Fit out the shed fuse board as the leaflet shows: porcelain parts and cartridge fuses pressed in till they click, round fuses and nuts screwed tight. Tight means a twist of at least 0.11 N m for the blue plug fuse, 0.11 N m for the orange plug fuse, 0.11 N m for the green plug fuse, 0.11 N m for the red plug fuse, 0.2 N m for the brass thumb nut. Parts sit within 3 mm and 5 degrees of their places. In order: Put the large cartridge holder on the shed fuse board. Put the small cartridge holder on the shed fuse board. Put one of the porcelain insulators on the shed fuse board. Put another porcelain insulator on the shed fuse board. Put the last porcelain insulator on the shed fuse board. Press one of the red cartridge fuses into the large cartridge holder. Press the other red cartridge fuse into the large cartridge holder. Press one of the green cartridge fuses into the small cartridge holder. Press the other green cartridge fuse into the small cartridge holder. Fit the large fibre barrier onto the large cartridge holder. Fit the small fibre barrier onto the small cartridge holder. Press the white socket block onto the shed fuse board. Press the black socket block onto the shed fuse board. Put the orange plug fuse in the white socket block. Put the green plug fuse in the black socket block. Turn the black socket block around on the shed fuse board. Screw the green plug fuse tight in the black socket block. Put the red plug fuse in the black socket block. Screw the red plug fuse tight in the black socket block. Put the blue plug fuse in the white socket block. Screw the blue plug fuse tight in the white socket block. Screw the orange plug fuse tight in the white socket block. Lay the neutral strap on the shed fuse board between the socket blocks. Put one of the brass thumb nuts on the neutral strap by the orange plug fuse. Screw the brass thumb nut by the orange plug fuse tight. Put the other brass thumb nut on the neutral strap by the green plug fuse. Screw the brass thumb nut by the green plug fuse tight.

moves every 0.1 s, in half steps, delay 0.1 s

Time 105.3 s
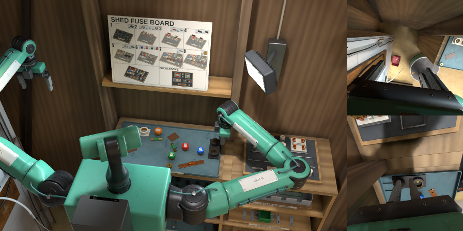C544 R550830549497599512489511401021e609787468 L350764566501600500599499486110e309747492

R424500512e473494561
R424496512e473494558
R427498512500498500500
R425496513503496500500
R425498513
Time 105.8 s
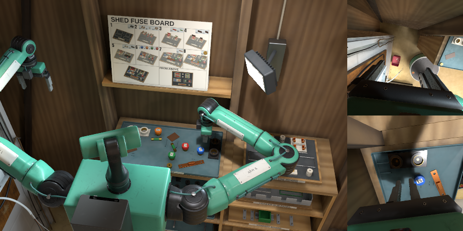C544 R530830553498599512492512401021e602786483 L350764566501600500599499486110e309747491

R424496512504498499500
R424496512504498499500
R424494512504496499500
R425494513
R427494512503498500500
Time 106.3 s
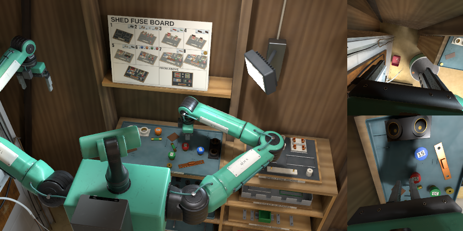C544 R510829556499599515495515401021e591785498 L350764566501600500599499486110e309747491

R425494510504496499500e448490553
R425494510e442486553
R425494513503498500500
R425498513503498500500
R428504513501496499500
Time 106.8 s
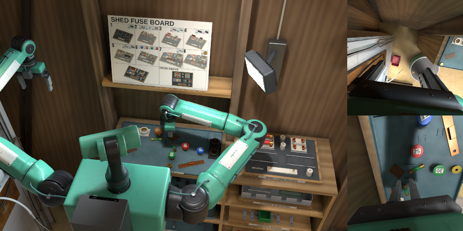C544 R490828560499598517497517402021e577783512 L350764566501600500599499486110e309747491

R431516513501496499500
R439528513
R456534510501498501500
R476530507
R492518503500498500500
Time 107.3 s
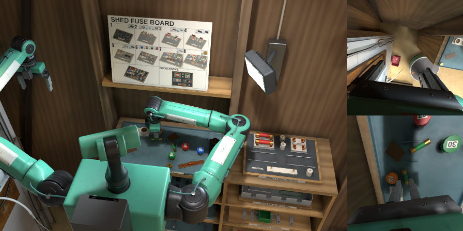C544 R474835564500598518499518402021e563785522 L350764566501600500599499486110e309747491

hold
hold
R503498497
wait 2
R503498497
R504500499
hold
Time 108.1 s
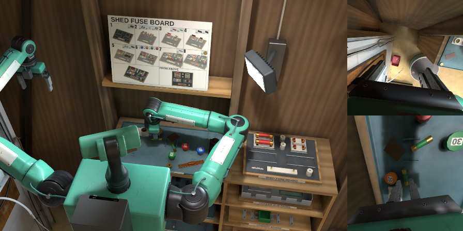C544 R474836564500598518500518402021e562786523 L350764566501600500599499486110e309747491

R503498497
hold
hold
R503508500
R503518503
R503526503500502500500
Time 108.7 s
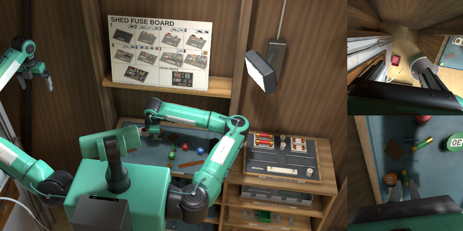C544 R474837564500598518500518402021e562787522 L350764566501600500599499486110e309747491

R501528501
R501526499
R501518499
R501508499
hold
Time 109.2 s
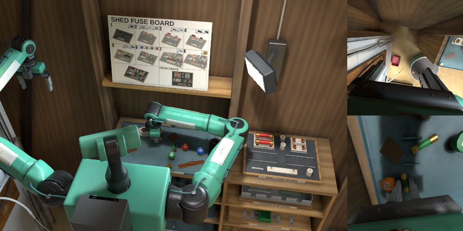C544 R474844565500598518499518402021e562790523 L350764566501600500599499486110e309747491

hold
R500498497500500500479
hold
hold
hold
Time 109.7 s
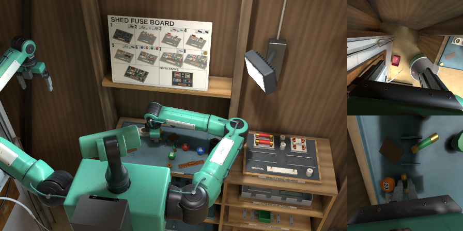C544 R474844565500598518499518402013e562790523 L350764566501600500599499486110e309747491

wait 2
R499482496501500501500
R497462494
R504438490503502500500
R515426487
R538436487503504500500
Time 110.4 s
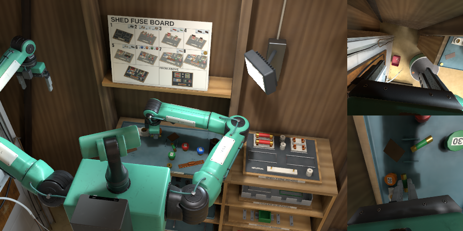C544 R475835564500598519499519402013e562787522 L350764566501600500599499486110e309747491

R558454487
R572474487
R575486487499502501500
R575498487
R575502487500502500500e552500456
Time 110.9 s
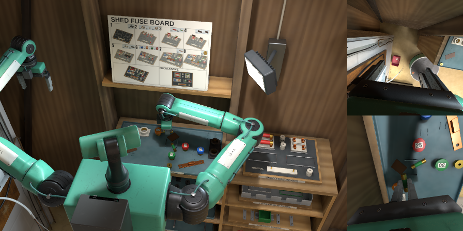C544 R490826561500598520496520402013e574782515 L350764566501600500599499486110e309747491

R575502487500502500500
R575500487
R575500487499502501500
R576502485
R576502485499502501500
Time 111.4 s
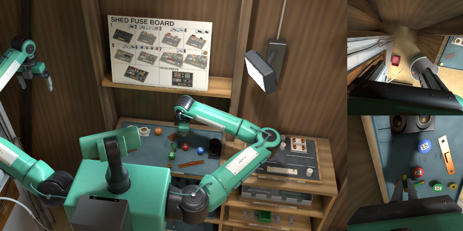C544 R510827558499598519495519402013e589783501 L350764566501600500599499486110e309747491

R579500485
R579498485500502500500
R582496483500504500500
R585496483e539502435
R585496483501502501500e536498432 Le501498504
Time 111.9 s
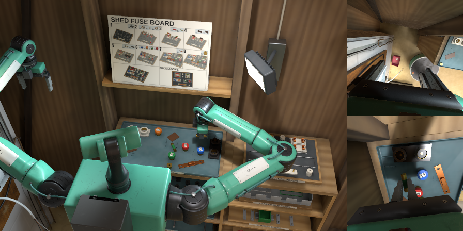C544 R531827554499598519492519402013e601786486 L350764566501600500599499486110e309747491

R585498483
R585498483501502501500
R581492487501502501500
R578496487
R575496487500502500500
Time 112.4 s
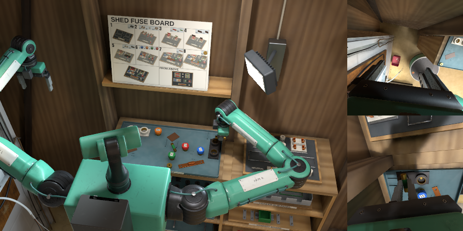C544 R552827551498598520491520402013e609786467 L350764566501600500599499486110e309747492

R573496488
R573494491499502501500
R576494494
R589494495497502500500
R602494497494502500500
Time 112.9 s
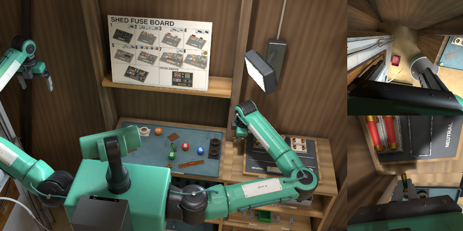C544 R572826549497598519490519402013e612787455 L350764566501600500599499486110e309747492

R615492501492504500500e501494484
R620492504490504499500e500492497
R624492505490502499500e499494507
R626494506489502497500
R627494508489504497500
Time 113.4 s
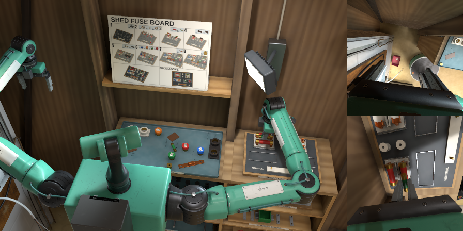C544 R603824550496599511487511401013e613786451 L350764566501600500599499486110e309747492

R626496509489504497500
R622500511490504496500
R612504512491504494500
R595512512
R574520511496502496500
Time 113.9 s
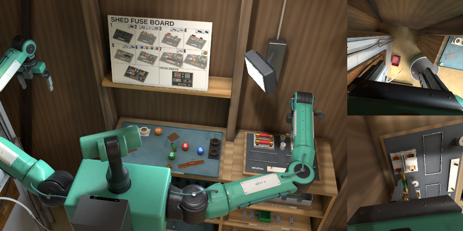C544 R634825553498600502484502401013e611786461 L350764566501600500599500486110e309747492

R547528507
R521528507
R507518504
hold
hold
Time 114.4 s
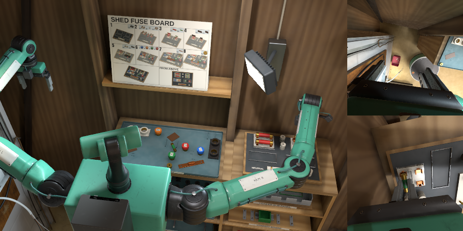C544 R644831555499600501483501401013e609787468 L350764566501600500599500486110e309747492

hold
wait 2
R494498500
hold
R496496499
hold
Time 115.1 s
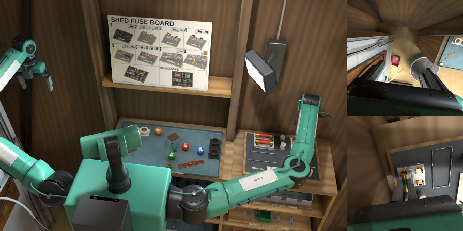C544 R643831555500600501483501401013e609787468 L350764566501600500599500486110e309747492

hold
R500506500499500501500
R500514500500500503500
R499516499
R500512497
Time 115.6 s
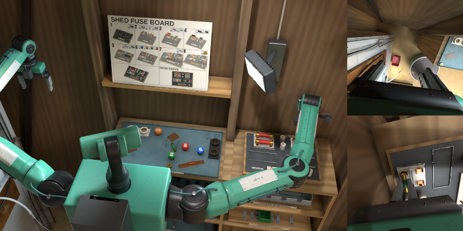C544 R643833555498600501483500401013e609787469 L350764566501600500599500486110e309747492

R499512499
R497516497
R497522497
R499526499
R500522497
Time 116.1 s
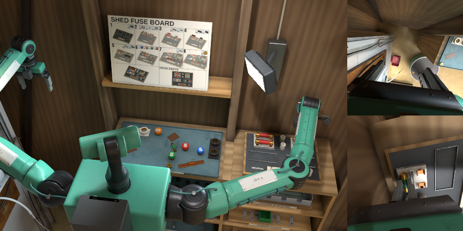C544 R643836555499600502483501401013e609789468 L350764566501600500599499486110e309747492

R500518497
R500510497e500496506
R500502497
R500500497
hold
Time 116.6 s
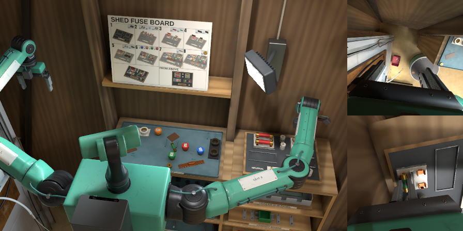C544 R643836555499600501483501401013e609788468 L350764566501600500599499486110e309746492

hold
R500498497500500500500
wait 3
R499498499500500500510
R499498499500500500505
hold
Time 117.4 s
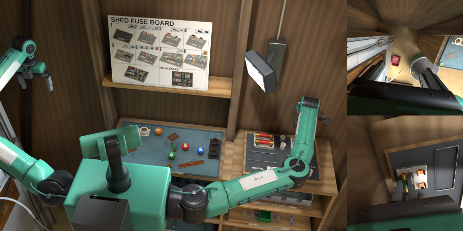C544 R643836555499600501483501401022e609788468 L350764566501600500599499486110e308747491

hold
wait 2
R499490499
R499472499
R486458497501498501522
R453456490500494500500
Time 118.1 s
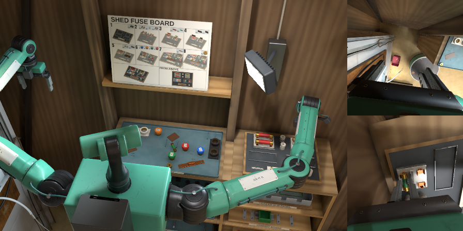C544 R643834555499600501483501401018e609787468 L350764566501600500599500486110e308747491

R421466486500490500540
R394482482500488500500
R380496482500488503500
R373504481501486504500
R370506481503486503500
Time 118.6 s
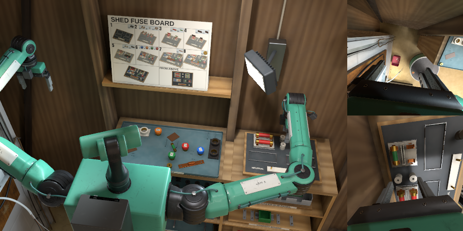C544 R622827552499600501492501400064e611786460 L350764566501600500599499486110e308746491

R370506481504486501500
R367506481504488504500e501500493
R367506481504488504500e500500500
R373506484506488503500e499500510
R391506488504490501500e497504517
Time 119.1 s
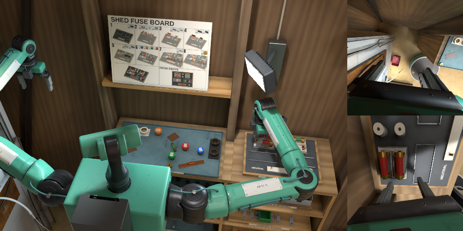C544 R588829548497600505504505400064e612787455 L350764566501600500599500486110e308746491

R405504491503492503500e494502525
R415504495501492501500e495502531
R421502495501492501500e492500534
R421500498500492500500e489500540
R422500499500492500500e485500547
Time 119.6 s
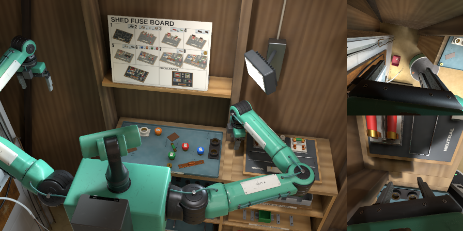C544 R564830546497600507511507401064e611787461 L350764566501600500599499486110e308746492

R424498503499492499500e482500552
R424498503499494499500e478498554
R425498505499494499500e475498560
R424496503499494499500e472498562
R424496506499492499500e469496562 Le503498500
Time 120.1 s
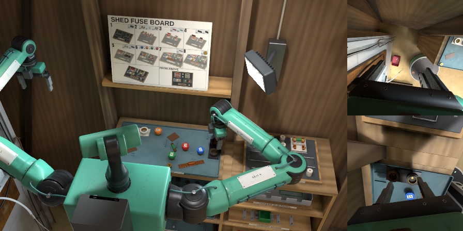C544 R543830547498600506518506402064e606787474 L350764566501600500599499486110e308746491

R424496506499492499500
R422496505499494499500
R421494506499494499500
R421494506499492499500
R424494506500492500500
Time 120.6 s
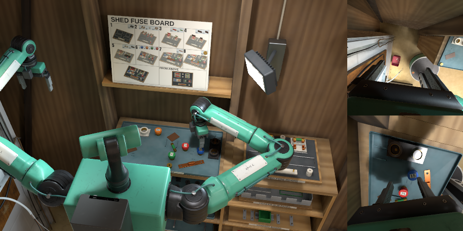C544 R523829549500600504524504403064e597786491 L350764566501600500599499486110e309746491

R424498506500492500500
R427504509500494500500e451494555
R429516509497494500500
R438522506497494500500
R458528503497494500500
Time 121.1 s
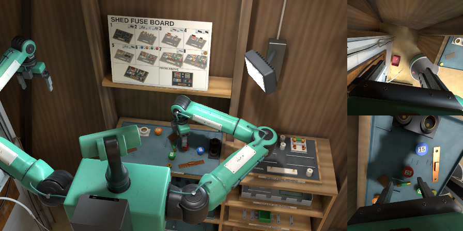C544 R503830551500600503530502405064e585785506 L350764566501600500599499486110e308746491

R476524502
R492514500500498500500
hold
hold
hold
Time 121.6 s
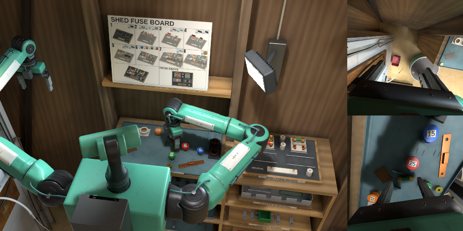C544 R496835552501600501533501406064e580787511 L350764566501600500599499486110e308746491

hold
hold
R504500496
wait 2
R501498499
hold
R501500499
R496508499499500501500
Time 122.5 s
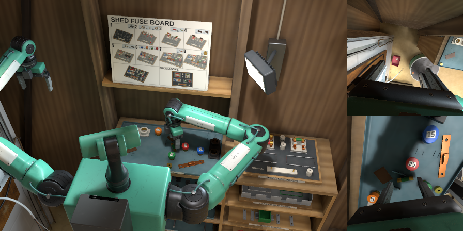C544 R497836552501600501533501406064e580788510 L350764566501600500599499486110e308746491

R493518499
R494526497499500501500
R499530496
R500526494
R501518496
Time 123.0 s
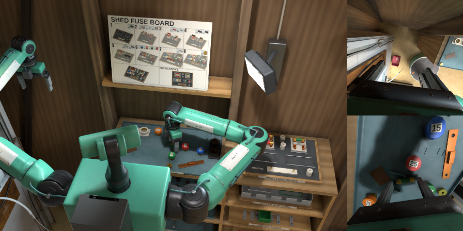C544 R495842552500600500533500406064e579790511 L350764566501600500599499486110e308746491

R503508497
hold
hold
R500498497500500500460
R501498499500500500460
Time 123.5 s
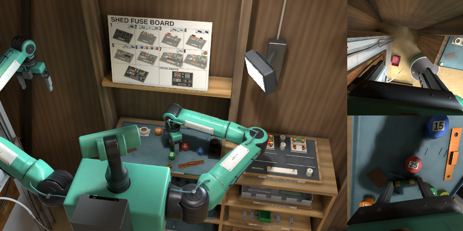C544 R496843551500600500533500406064e580792510 L350764566501600500599499486110e308746491

R501498499500500500460
R501498499500500500490
R500498497501500501490
R501498499501500501490
hold
hold
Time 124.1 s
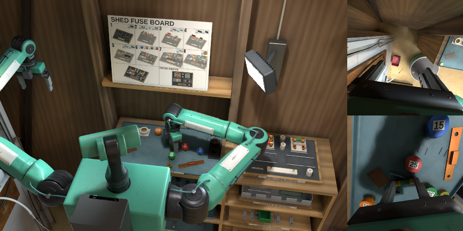C544 R495843551500600500533501406050e580792510 L350764566501600500599499486110e308746491

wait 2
R500486497
R503472497500502500500
R506458497500510500500
R511448497503518500500
R525440494506524500500
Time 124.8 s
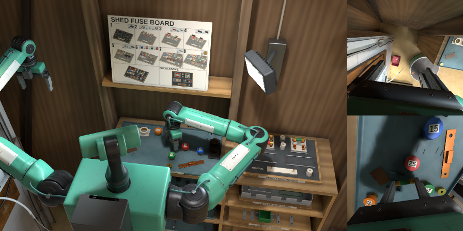C544 R496838551500600500530500405050e580790510 L350764566501600500599499486110e308746491

R541436493506530500500
R557446491506532500500
R568460491503530500500
R578476490503530500500e546486447
R583484490504532501500
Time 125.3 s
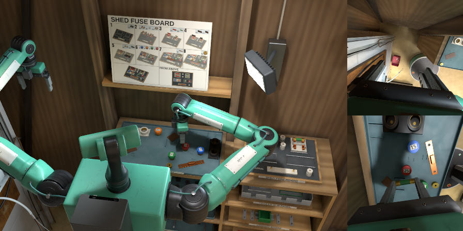C544 R507825550500600505505505400050e588783502 L350764566501600500599499486110e308746491

R588492488504532501500
R592496487503534503500
R595498487504536501500
R600500487504538501500
R603500487506538503500
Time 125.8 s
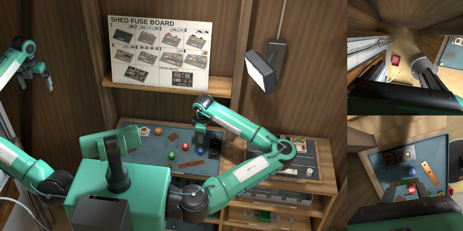C544 R530823548500600508475508404050e601783484 L350764566501600500599499486110e309746491

R610498485509540503500e538504414
R616498482509542503500e535504408
R622498482510544504500e531506404
R616502482510542504500e524508411
R603498487507538504500e517504426
